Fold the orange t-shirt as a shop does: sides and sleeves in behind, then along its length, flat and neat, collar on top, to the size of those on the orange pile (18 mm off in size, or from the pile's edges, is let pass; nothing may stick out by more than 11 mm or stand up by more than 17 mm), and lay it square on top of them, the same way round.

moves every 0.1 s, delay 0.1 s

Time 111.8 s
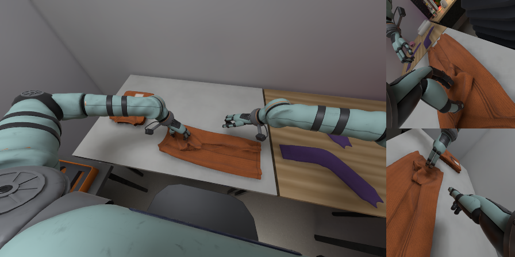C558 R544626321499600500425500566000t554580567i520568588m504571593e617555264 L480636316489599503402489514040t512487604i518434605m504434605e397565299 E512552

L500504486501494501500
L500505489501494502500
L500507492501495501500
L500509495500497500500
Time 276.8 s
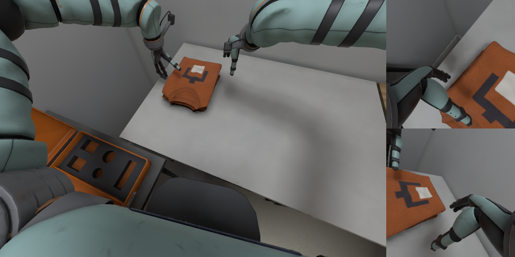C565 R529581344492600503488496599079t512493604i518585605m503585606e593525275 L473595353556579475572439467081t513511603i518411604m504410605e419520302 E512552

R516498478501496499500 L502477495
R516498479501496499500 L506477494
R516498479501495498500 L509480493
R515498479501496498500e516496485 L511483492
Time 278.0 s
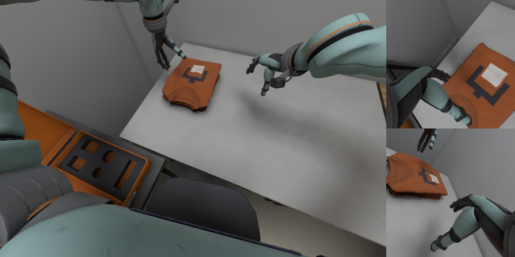C565 R547580321498600509470491595080t512493604i518585605m503586606e615523254 L479580349556579475572439467081t513511603i518411604m504410605e420512300 E512552

hold
hold
L502505498
L504513498
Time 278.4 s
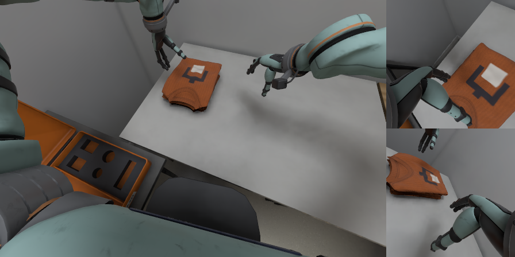C565 R547580321497600509470491595080t512493604i518585605m503586606e616523253 L479581349556579475572439467081t513511603i518411604m504410605e420512300 E512552

L504516498
L503516499
L501515499
L500513498
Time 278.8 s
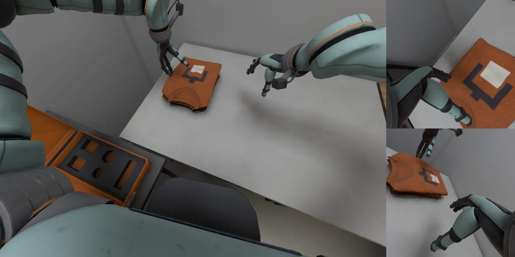C565 R547580321497600508470491595080t512493604i518585605m503586606e616523253 L481588348555579474572439467081t513511603i518411604m504410605e422515302 E512552

L499511498
L500509499
L500505499
L500502499
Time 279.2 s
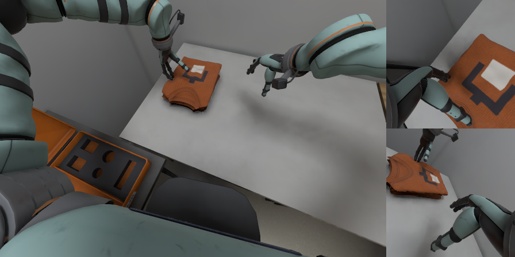C565 R547580321497600508469491595080t512493604i518585605m503586606e616523254 L481594348556579474572439467081t513511603i518411604m504410605e422518303 E512552

hold
L500498498
L499493498
L499488499
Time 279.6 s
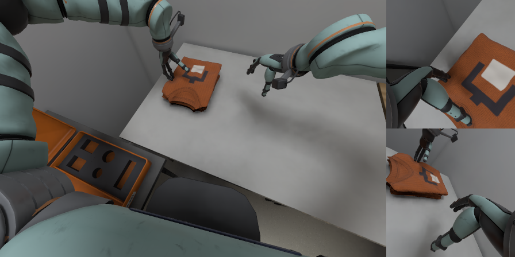C565 R547580321497600508470491595080t512493604i518585605m503586606e616523254 L481594348556579475572439467081t513511603i518411604m504410605e422518303 E512552

L501486501
L502485504
L504488509
L506493513
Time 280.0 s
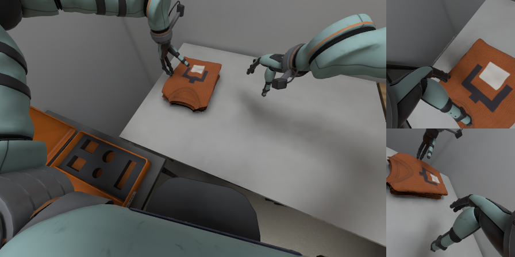C565 R547580321497600508470491595080t512493604i518585605m503586606e616523254 L482588350556579475572439467081t513511603i518411604m504410605e423516303 E512552

L506499514
L505504511
L503508505
L500510501
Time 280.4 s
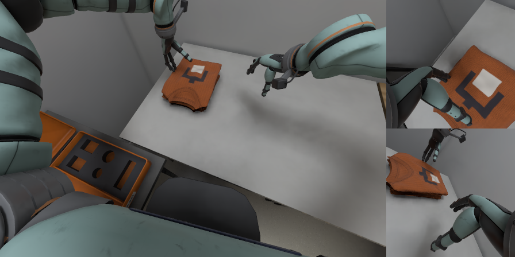C565 R547581321497600508470491595080t512493604i518585605m503586606e615523253 L484589356555579474572439467081t513511603i518411604m504410605e428518304 E512552

L499510499
L500508499
L500505499
hold
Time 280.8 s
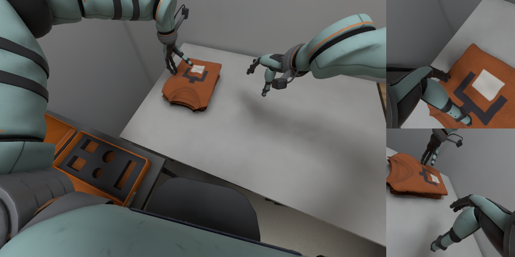C565 R547580321497600509470491595080t512493604i518585605m503586606e616523254 L484594356556579474572439467081t513511603i518411604m504410605e429521306 E512552

hold
hold
L499494499
L500489499
L501486500
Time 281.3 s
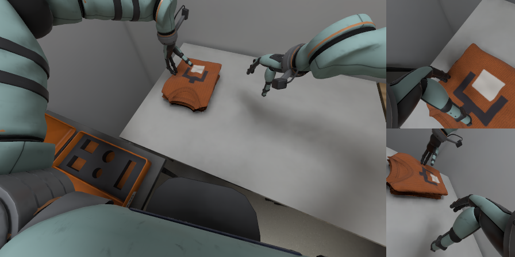C565 R547580321497600508470491595080t512493604i518585605m503586606e616523254 L484593356556579475572439467081t513511603i518411604m504411605e428521306 E512552

L502486503
L504489509
L506494513
R500499499 L506500513
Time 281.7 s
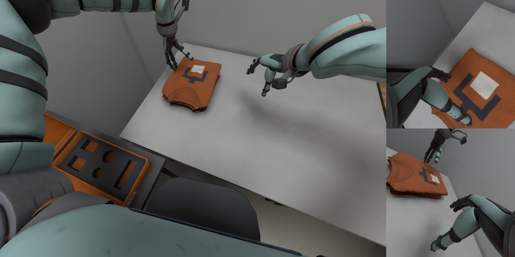C565 R547580321497600509470491595080t512493604i518585605m503586606e616523254 L485588359556579474572439467081t513511603i518411604m504411605e431520306 E512552

L505504511
L502508506
L500510501
L499509499
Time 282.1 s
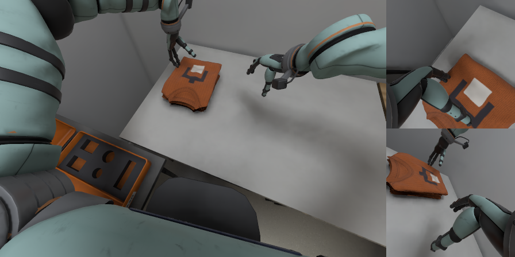C565 R547581321497600508470491595080t512493604i518585605m503586606e615523253 L487590363555579474572439467081t513511603i518411604m504411605e436523307 E512552

L499507498
hold
L500500499
hold
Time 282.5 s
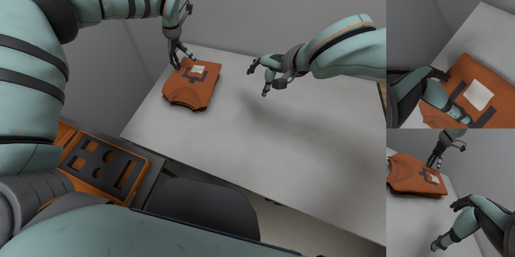C565 R547580321497600508470491595080t512493604i518585605m503586606e616523253 L487594364556579474572439467081t513511603i518411604m504411605e436525308 E512552

L499498498
L499493498
L499487499
L499483499
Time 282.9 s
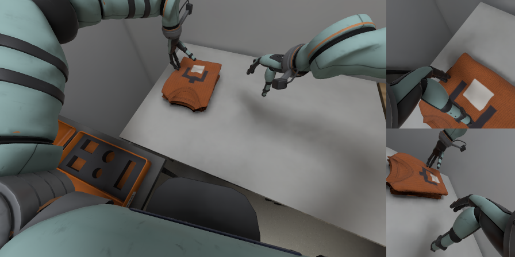C565 R547581321497600508470491595080t512493604i518585605m503586606e616523253 L487593364556579475572439467081t513511603i518411604m504411605e436525308 E512552

L498483498
L499489498
hold
hold
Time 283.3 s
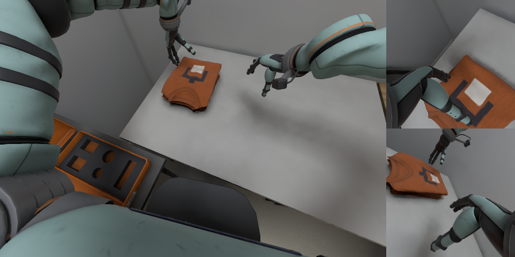C565 R547580321497600509469491595080t512493604i518585605m503586606e616523253 L487587364556579475572439467081t513511603i518411604m504411605e436522307 E512552

hold
L499498498
L498496498
L495489496
L490481493
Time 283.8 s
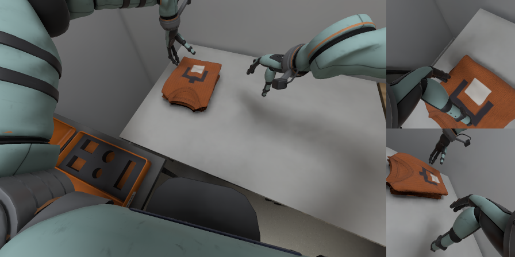C565 R547580321497600508469491595080t512493604i518585605m503586606e616523253 L487587363556579475572439467081t513511603i518411604m504411605e435521307 E512552

L486479491502502502500
L485480490503504505500
L485482489504505507500
L484484489505506507500
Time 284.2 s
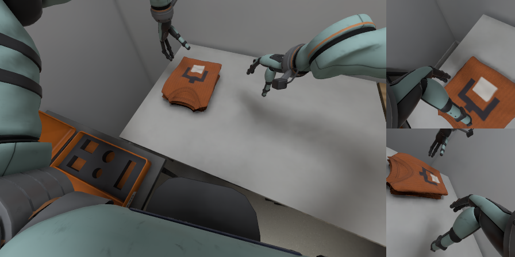C565 R547580321497600508469491595080t512493604i518585605m503586606e616523253 L482579360552582475573442463081t513511603i518411604m504411605e430515304 E512552

L484485489505507508500e494482490
L484486488505507508500
L484487488505507508500
L484488488505507509500
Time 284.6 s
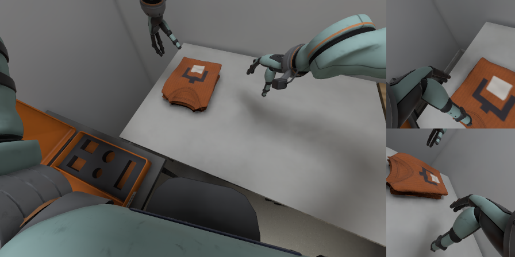C565 R547581321497600508470491595080t512493604i518585605m503586606e616523253 L474573356540589478575454452081t513511603i518411604m504411605e425507299 E512552

L484489487505507509500
L484491487505506508500
L484493487505506508500
L485494487505506508500
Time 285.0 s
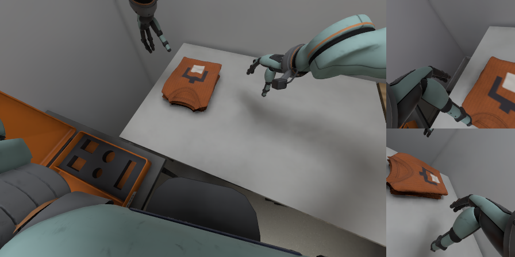C565 R547581321497600508469491595080t512493604i518585605m503586606e616523254 L467569351526595482574468441081t513511603i518411604m504411605e420501293 E512552

L486495488504506506500
L489496490503505505500
L491498492502503504500
L494498494501502503500
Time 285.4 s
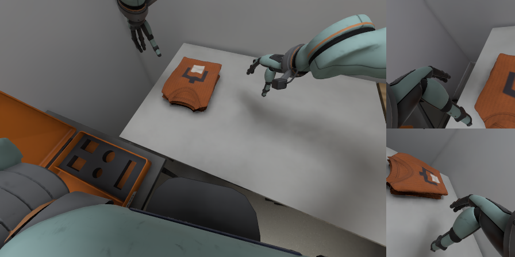C565 R547581321497600508469491595080t512493604i518585605m503586606e616523254 L460568347516598487571480433081t513511603i518411604m504411605e416497289 E512552

L497498497501501502500
hold
L500499499
hold
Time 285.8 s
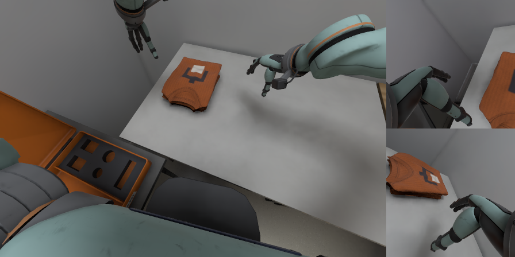C565 R547581321497600508470491595080t512493604i518585605m503586606e616523254 L459568345512599488570483431081t513511603i518411604m504411605e415497288 E512552

hold
hold
hold
hold
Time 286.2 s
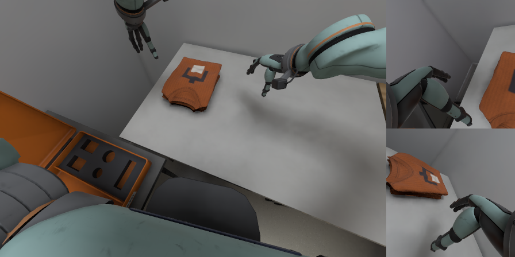C565 R547581321497600508469491595080t512493604i518585605m503586606e616523254 L459568345512599488570483431081t513511603i518411604m504411605e415497288 E512552

hold
hold
hold
hold
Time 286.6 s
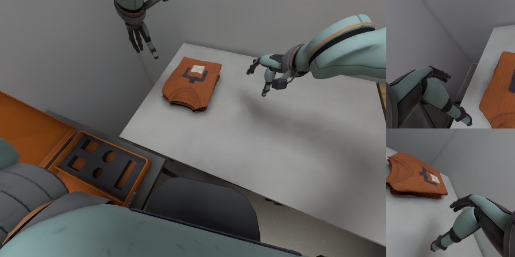C565 R547581321497600508470491595080t512493604i518585605m503586606e616523254 L459568345512599488570483431081t513511603i518411604m504411605e415497288 E512552

done
